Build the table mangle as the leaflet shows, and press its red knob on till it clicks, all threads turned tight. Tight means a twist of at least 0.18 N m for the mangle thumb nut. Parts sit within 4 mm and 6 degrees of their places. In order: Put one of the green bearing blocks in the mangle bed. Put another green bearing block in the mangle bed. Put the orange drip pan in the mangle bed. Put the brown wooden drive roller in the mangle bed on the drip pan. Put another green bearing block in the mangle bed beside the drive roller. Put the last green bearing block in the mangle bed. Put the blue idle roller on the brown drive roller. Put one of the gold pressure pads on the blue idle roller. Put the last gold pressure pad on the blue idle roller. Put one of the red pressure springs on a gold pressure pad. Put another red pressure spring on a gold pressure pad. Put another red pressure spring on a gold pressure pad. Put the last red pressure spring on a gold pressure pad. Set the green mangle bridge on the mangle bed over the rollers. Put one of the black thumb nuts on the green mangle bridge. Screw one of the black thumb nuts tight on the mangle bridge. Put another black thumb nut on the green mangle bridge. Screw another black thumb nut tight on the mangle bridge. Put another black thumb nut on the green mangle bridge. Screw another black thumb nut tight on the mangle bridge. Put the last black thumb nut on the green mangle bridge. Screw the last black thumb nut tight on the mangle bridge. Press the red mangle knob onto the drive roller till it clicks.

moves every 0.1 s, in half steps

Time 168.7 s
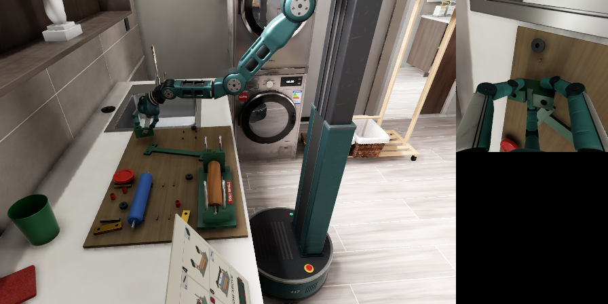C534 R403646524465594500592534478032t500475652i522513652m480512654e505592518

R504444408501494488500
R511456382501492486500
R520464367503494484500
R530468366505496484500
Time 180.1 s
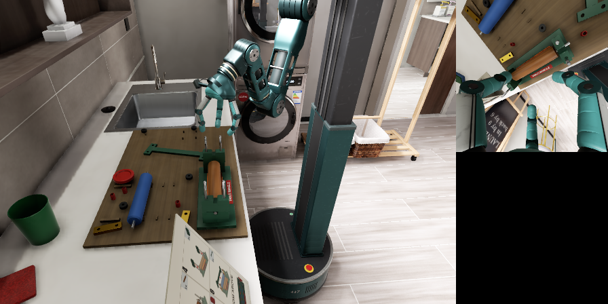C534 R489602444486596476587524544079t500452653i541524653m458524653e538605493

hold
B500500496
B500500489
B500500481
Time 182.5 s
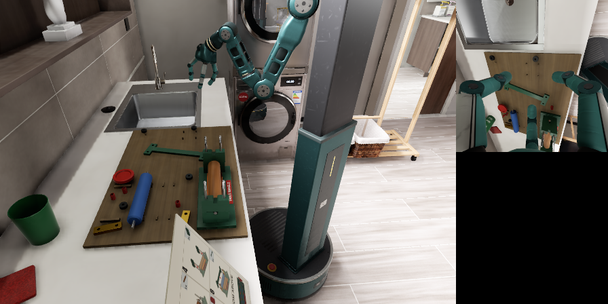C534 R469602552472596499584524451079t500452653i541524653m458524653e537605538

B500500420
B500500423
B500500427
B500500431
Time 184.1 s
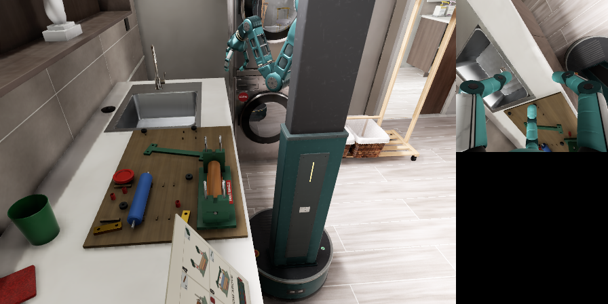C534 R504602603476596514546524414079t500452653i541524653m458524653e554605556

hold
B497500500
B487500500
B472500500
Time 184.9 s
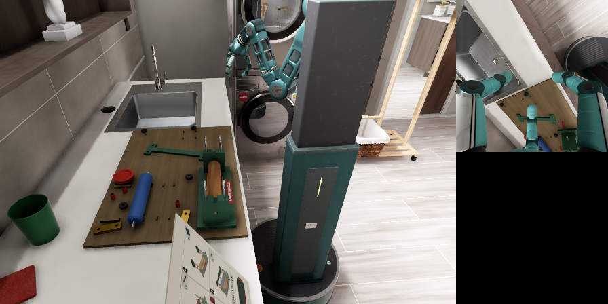C534 R505602577476596514546524414079t500452653i541524653m458524653e556605533

B440500499
B446500500
B455500500
B467500500
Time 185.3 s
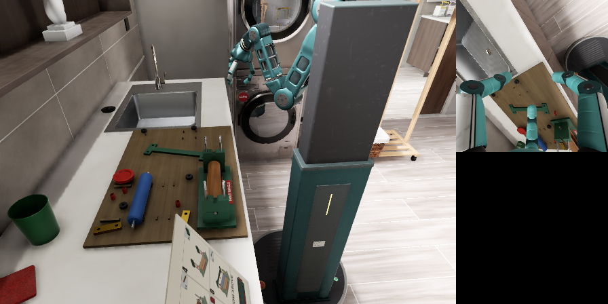C534 R507602555476596514546524414079t500452653i541524653m458524653e557605510

B481500500
hold
hold
hold
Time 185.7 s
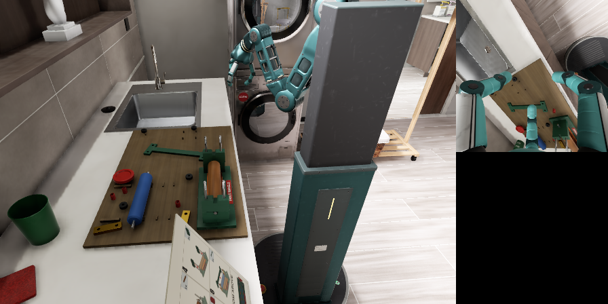C534 R507602553476596514546524414079t500452653i541524653m458524653e558605505

hold
hold
hold
B500500501
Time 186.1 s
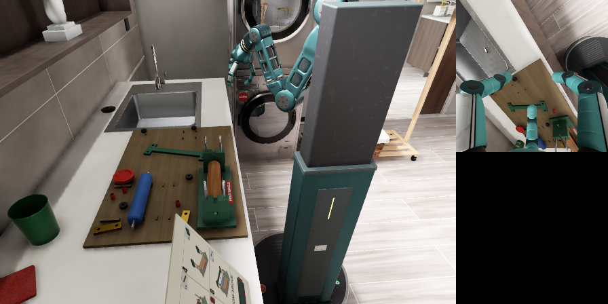C534 R507602552476596514546524414079t500452653i541524653m458524653e558605505

B500500505
B500500512
B500500520
B500500527
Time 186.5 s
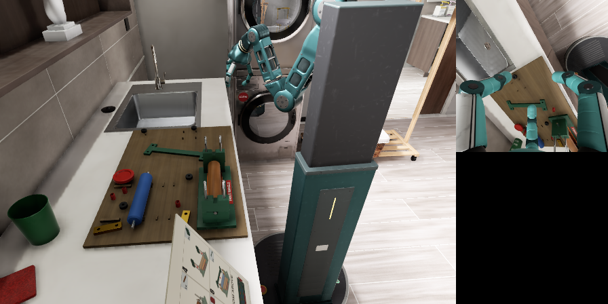C534 R504602550475596512549524416079t500452653i541524653m458524653e556605504

B500500533
B500500539
R498500500 B500500545
B500500551
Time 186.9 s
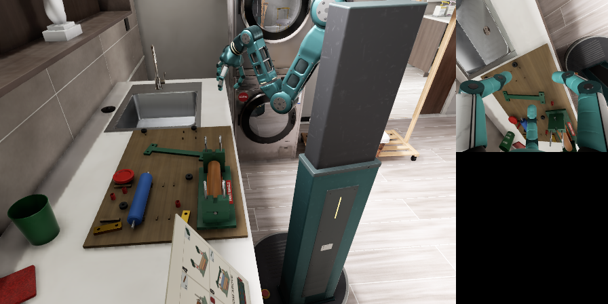C534 R494602539474596510559524423079t500452653i541524653m458524653e552605501

B500500557
B500500562
B500500566
B500500570
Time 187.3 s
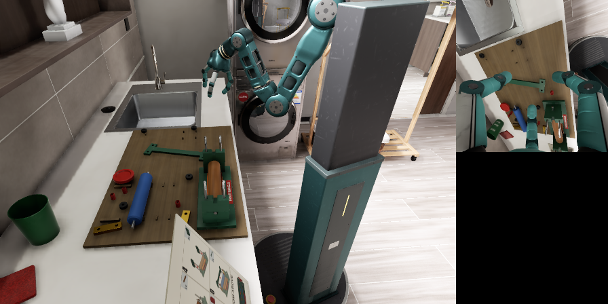C534 R481602522472596504572524435079t500452653i541524653m458524653e546605495

R501500498 B500500574
B500500578
B500500581
B500500582
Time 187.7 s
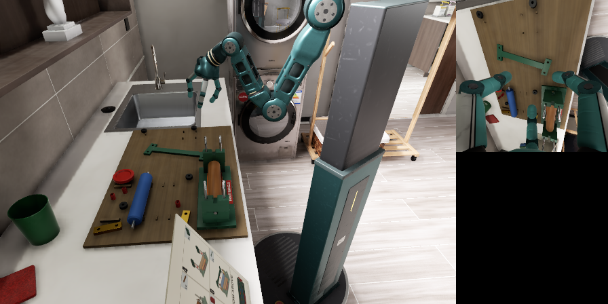C534 R471602497472596498585524454079t500452653i541524653m458524653e540605486

B500500584
B500500586
B500500587
B500500587
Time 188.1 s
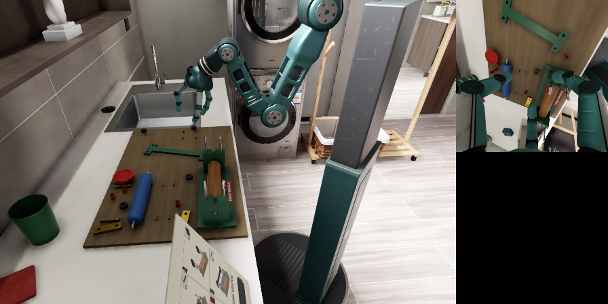C534 R467602468474596491594524477079t500452653i541524653m458524653e536605475

B500500586
B500500585
B500500583
B500500581
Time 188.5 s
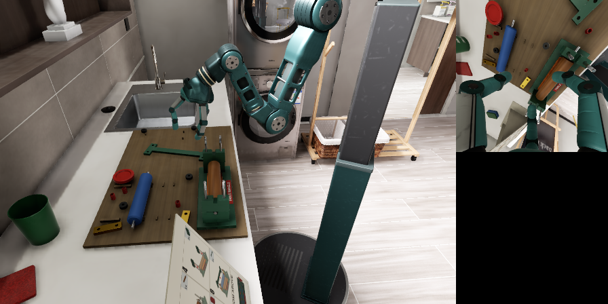C534 R470602439477596485597524501079t500452653i541524653m458524653e535605464

B500500578
B500500575
B500500572
B500500568
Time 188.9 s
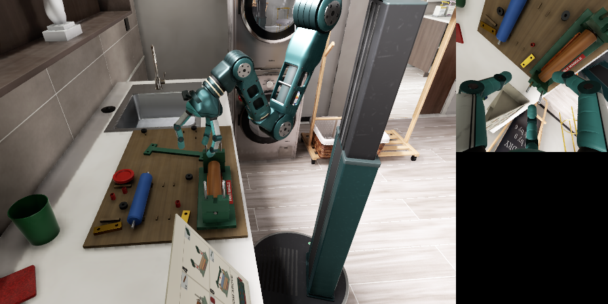C534 R478602415481596480595524522079t500452653i541524653m458524653e537605453

B500500563
B500500557
B500500552
B500500546
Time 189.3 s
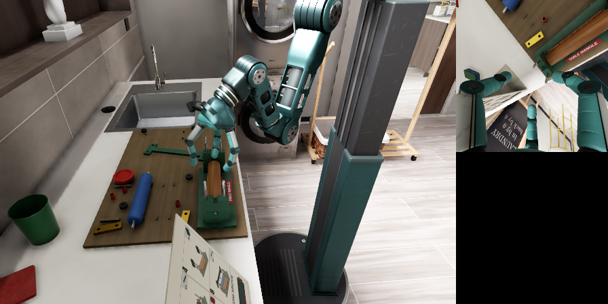C534 R488602399484596477590524538079t500452653i541524653m458524653e540605446

B500500540
B500500534
R498500502 B500500528
B500500521
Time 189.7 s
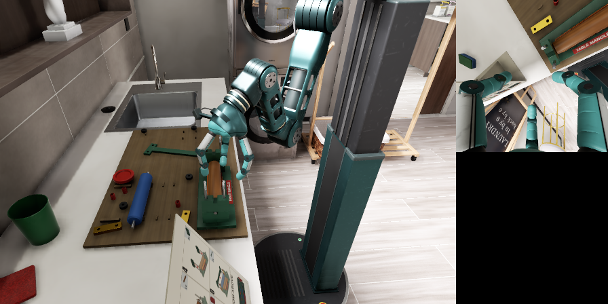C534 R495602390486596476585524546079t500452653i541524653m458524653e542605441

B500500514
B500500507
hold
hold
R498498500
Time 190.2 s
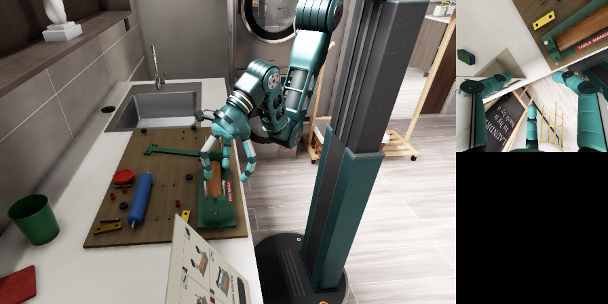C534 R496602389487596475585524548079t500452653i541524653m458524653e543605440

R482494499502502500500
R462492497504506499500
R436500497506512497500
R415512500506514497500
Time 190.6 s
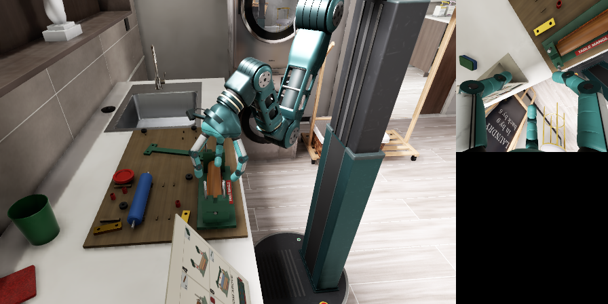C534 R489601388487597479587521545079t500452653i541524653m458524653e537602437

R396524508508516497500
R385534516511520495500
R379542528511520495500
R382550538509520495500
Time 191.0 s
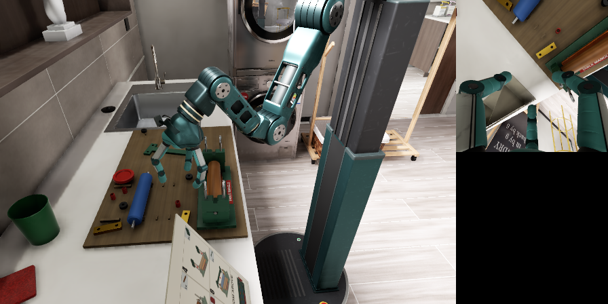C534 R465608392489599487593515534079t500452653i541524653m458524653e526598436

R388556549509520495500
R393560556509520495500
R402564565507518495500
R411568573507518493500
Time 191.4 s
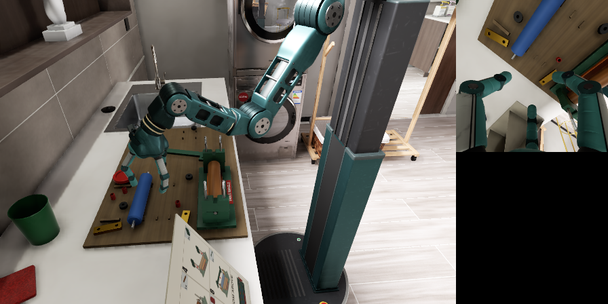C534 R442621403493600495597508521079t500452653i541524653m458524653e516593439

R423572578505518493500
R435572578505516495500
R454566568505514497500
R468556556503510496500
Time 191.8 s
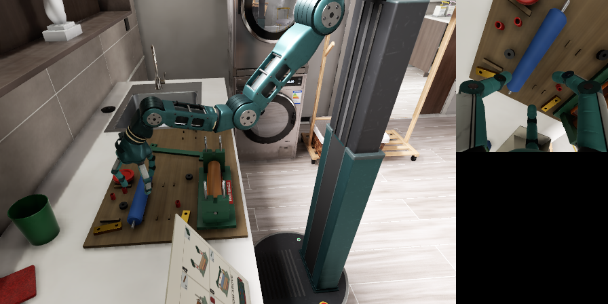C534 R429636419499600499600501510079t500452653i541524653m458524653e508589444

R483546538502506498500
R491536523502504500500
R497520510
hold
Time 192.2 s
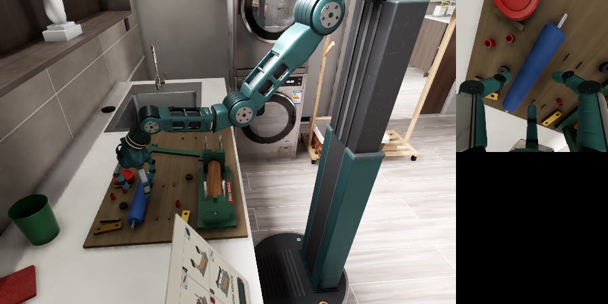C534 R426643425500600500600500506079t500452653i541524653m458524653e506588446

hold
R500516498
R498536498498500500500
R498548498
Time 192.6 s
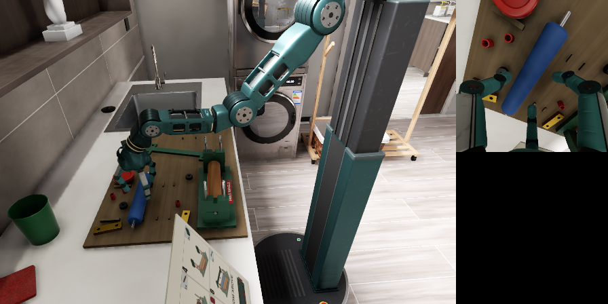C534 R426647425500600500600500506079t500452653i541524653m458524653e506588446

R498548500
R500540500
R500528500
R502514500
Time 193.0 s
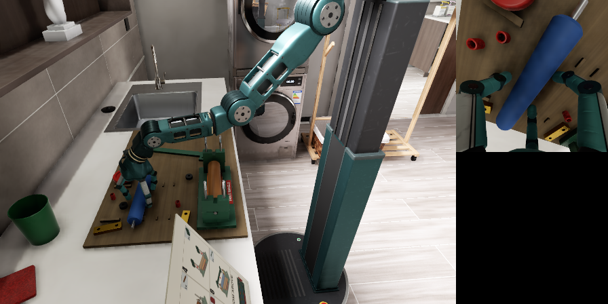C534 R426655425500600499600500506079t500452653i541524653m458524653e505587446

R502504500
hold
hold
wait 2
R498500500
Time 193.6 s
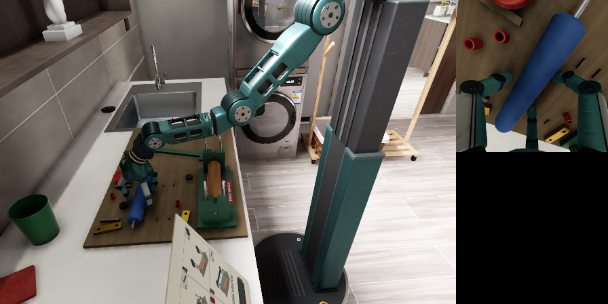C534 R426656425500600499600500506079t500452653i541524653m458524653e505587446

hold
hold
hold
Rt500515500i490494500m510494500
hold
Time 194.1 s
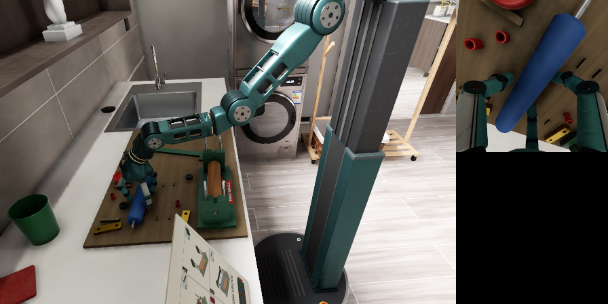C534 R425656425500600499600500506067t500460653i537521653m463521653e505586446

hold
Rt500505499i495497499m505497499
Rt500508498i494496498m506496499
Rt500512496i492495497m508495498
Rt500514495i491495497m509495498
Rt500517494i490494497m510494497
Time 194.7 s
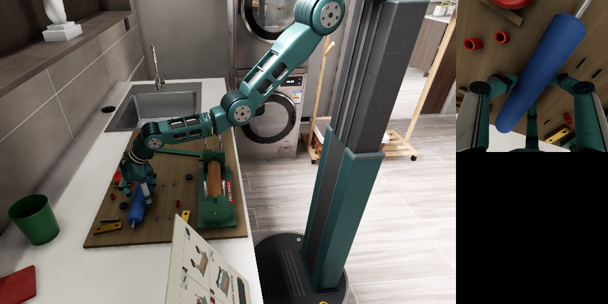C534 R425656425500600499600500506057t500464653i533519652m467519653e505586446

Rt500519493m511494497
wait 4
R500496500
hold
hold
R500474500
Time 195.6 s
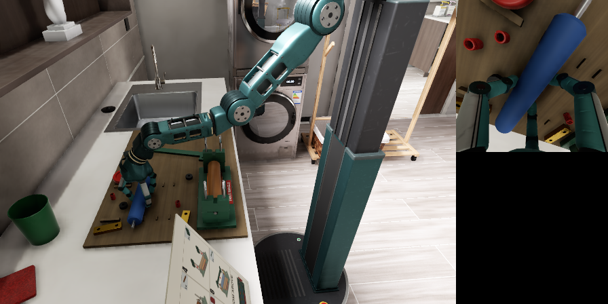C534 R426656425500600499600500506057t500465652i533519652m467519653e505586446

R502452500
R514434504501500504500
R531422508505500507500
R541396510507502511500
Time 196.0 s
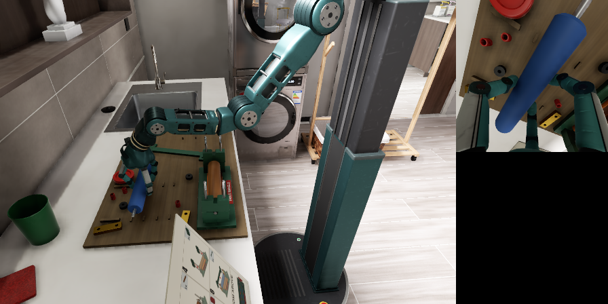C534 R429641426496600502600503506057t500465652i533519652m467519653e510591447

R543376508508502515500
R552368507506504517500
R564370507504506517500
R580380507502508514500
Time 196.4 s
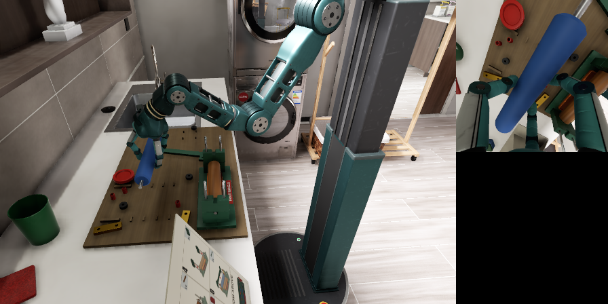C534 R441614428483598505599516503057t500465652i533519652m467519653e518596446

R596394507498508512500
R614422510495508505500
R628454510492506499500t500504500i498499500m502499500
R632498508493500489500t500505500
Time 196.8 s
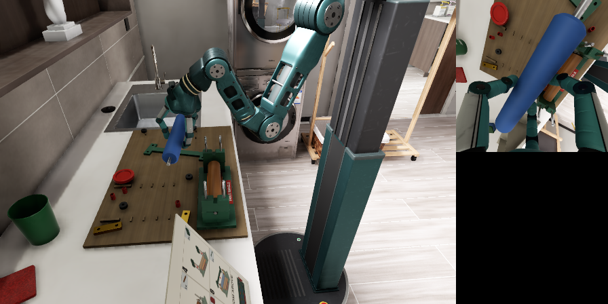C534 R465601429480598501598520498059t500464653i533519653m467519653e527601446

R626536507495494479500t500508500i496498500m503498499
R608568507498490471500t500512498i495497499m505497498
R586586506502488470500t500515496i493496499m506496498
R550590503503492480500t500517494i492496498m507496498
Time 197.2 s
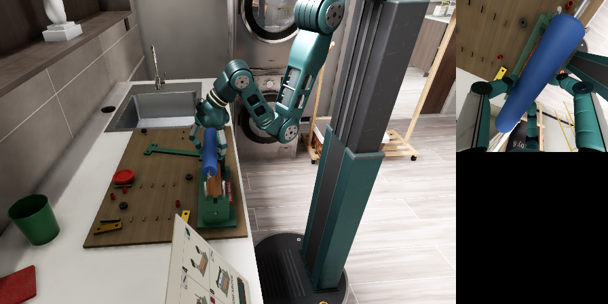C534 R487616430498600500600502505058t500464654i533519653m467519653e542607452

R518582500
R502564498
R500544500t500504498i498499499m502499500
R500520500t500506497i497498498m503498500
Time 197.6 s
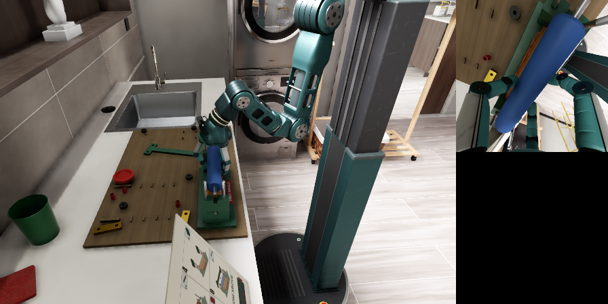C534 R488629430500600501600500505059t500463653i533519653m467519653e552609458

Rt500509496i496498498m504498500
Rt500512495i495497497m505497499
Rt500515495i494496498m506496498
R500498500498500500500t500517495i493496498m507496497
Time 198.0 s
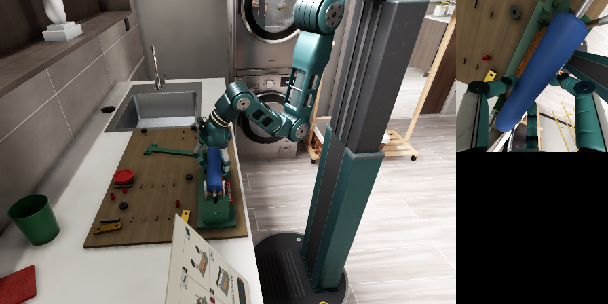C534 R488629430500600500600500505057t500464652i533519652m467519653e552610458

R500502502496500499500
R499506504494500501500
R502514502t500503500i499499501m501499500
R502522502t500505501i498499502m502499500
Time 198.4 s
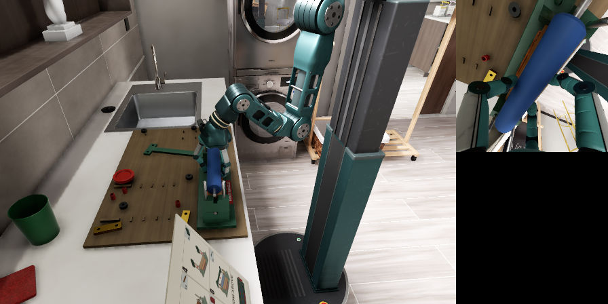C534 R488632431500600497600501505059t500463653i533519653m467519653e554610459

R502522500t500508500i497498502m503498500
R500518500t500513499i495497501m504497500
R500516500t500515497i494496499m505497500
R500514500t500518494i493496496m507496498
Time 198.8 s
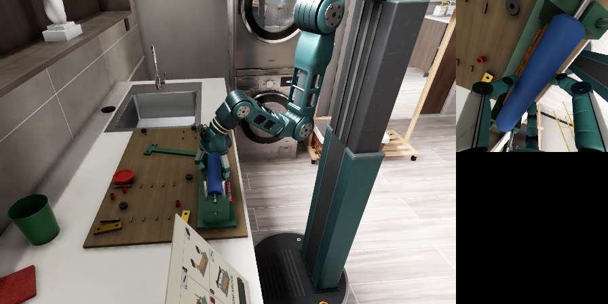C534 R488636431500600498600500505058t500465655i533519654m467519654e557610461

R500508500
hold
Rt500503498i499499500m502499499
Rt500504497i498499500
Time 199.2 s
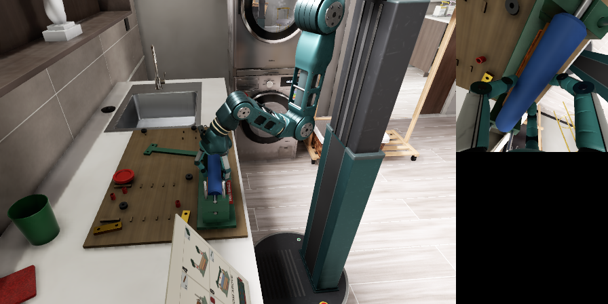C534 R488637431499600497600501505058t500464653i533519653m467519653e557610461

R500504500
Rt500503500i499499500m501499500
Rt500501501i501500500m499500500
Rt500500501i501501500m499501500
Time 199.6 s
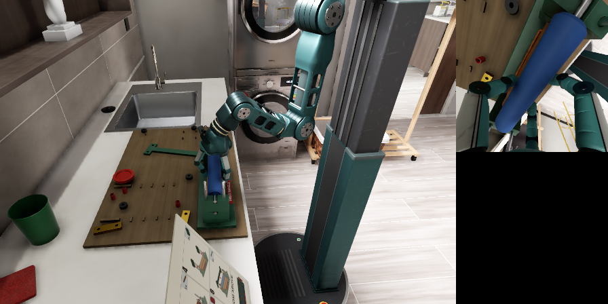C534 R488637431499600497600501505060t500463654i534519653m466520653e557610461

Rt500499500i502501500m498501500
Rt500498500i503502500m497501500
Rt500494500i506503500m495503500
Rt500492500i507504500m492504500
Rt500494499i504502500m495503500
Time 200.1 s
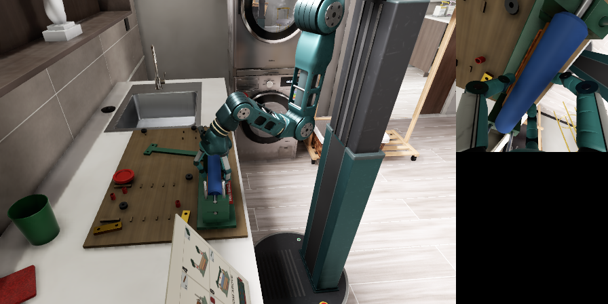C534 R488637431499600497600501505072t500457654i539522653m461522653e557610461

Rt500498499i501500500m499500500
R500498500i498499500m502499500
R500488500
R502476500
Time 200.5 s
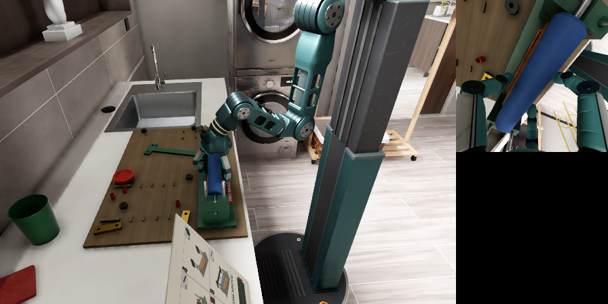C534 R488636431499600497600501505074t500455653i539523653m460523653e557610461

R502468500
R502466502
R500476502
hold
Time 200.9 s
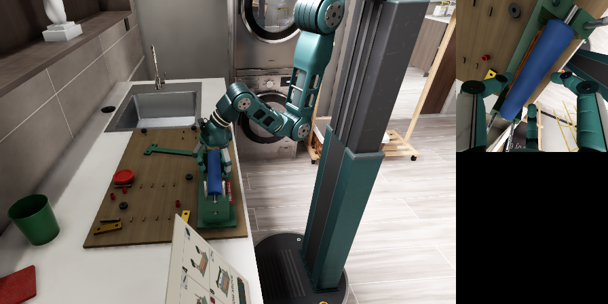C534 R488630431499600497600501505073t500455653i539522653m461523653e554610459

hold
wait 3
R500502498
hold
hold
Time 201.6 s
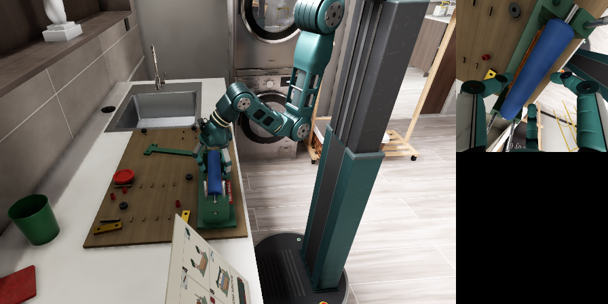C534 R488630431499600497600501505073t500455653i539522653m461523653e554610459

hold
R492486497498500502500t500506500i495497500m505497500
R485472490494502501500t500511500i490494500m510494500
R480460473486510500500t500512500i489494500m511494500
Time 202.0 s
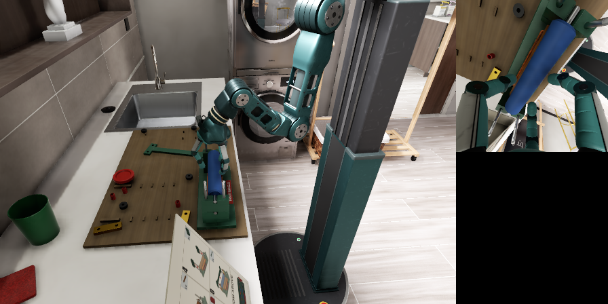C534 R486626429499600494600501504058t500463653i532519653m467519653e552609458

R478452455474520498500t500505499i493496498m507496498
R477450432461532493500t500518494i478487491m522487491
R477454418450544485500t500503499i497498499m504498499
R476458410442550478500t500512496i486492494m514492494
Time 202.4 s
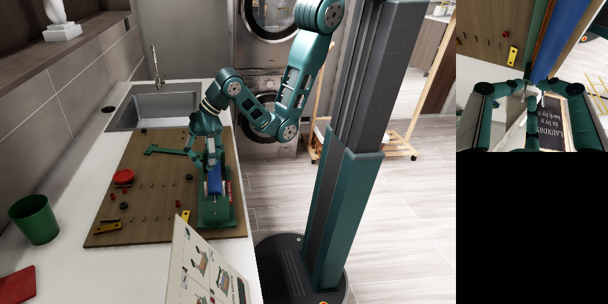C534 R481616413500593464597491478030t500474650i519511649m481511649e541607453

R474460412441554474500t500493503i509505504m491505504
R469462419444556470500
R466462425446556468500
R461464434448558465500
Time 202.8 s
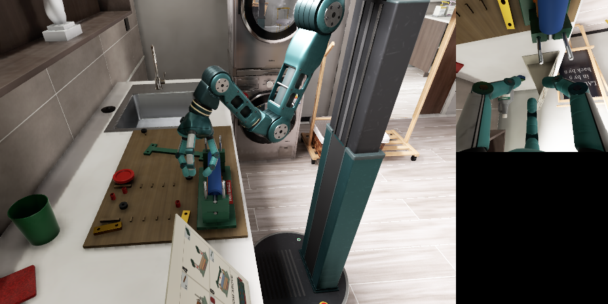C534 R475607395497571430577457453044t500469652i526515652m474515652e534604449

R456466441451560463500
R452472451453562461500
R451476459457562460500
R448482471459562458500
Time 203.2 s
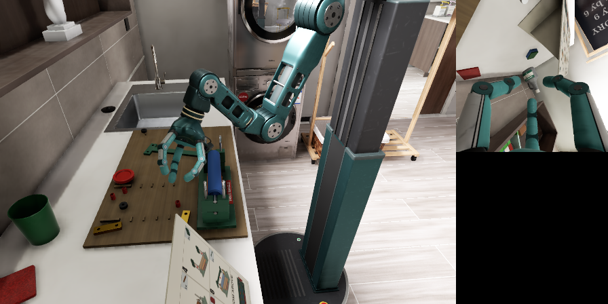C534 R464601384479549415535423447045t500469652i526515652m473515652e528602447

R444490478464562457500
R443498486466564455500
R447506493468564453500
R449514501472564452500
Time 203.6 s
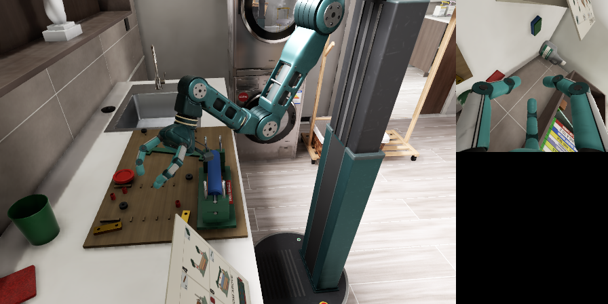C534 R452601382454540420484408464045t500469652i526515652m473515652e525600445

R454522508475564450500
R460532515479564449500
R465538517481564447500
R475546523483564445500
